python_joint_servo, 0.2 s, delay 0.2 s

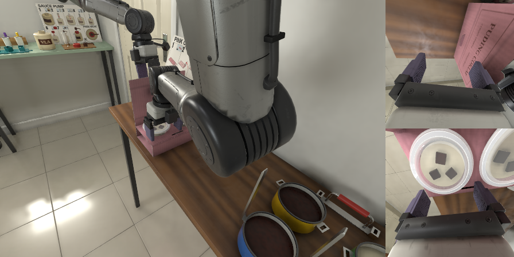R joints 14 15 -77 93 18 -81 -14, 232 11 77, 0 3 -100, 100 -2 0, 94. L joints 19 52 -67 120 43 -67 61, 285 200 186, -1 -23 -97, -2 -97 23, 94. Torso joints 642. Base. Camera -22 -398 441, 55 59 -59, 77 -63 8
right.servo_j([0.245, 0.254, -1.341, 1.623, 0.306, -1.413, -0.252])
right.gripper.move(0.094)
left.servo_j([0.330, 0.911, -1.174, 2.089, 0.759, -1.166, 1.066])
left.gripper.move(0.094)
torso.move(0.642)
base.move(0.000, 0.000, 0.000)

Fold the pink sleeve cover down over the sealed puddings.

right.servo_j([0.253, 0.496, -1.242, 1.770, 0.490, -1.181, -0.391])
right.gripper.move(0.054)
left.servo_j([0.322, 0.754, -1.203, 2.009, 0.667, -1.212, 1.113])
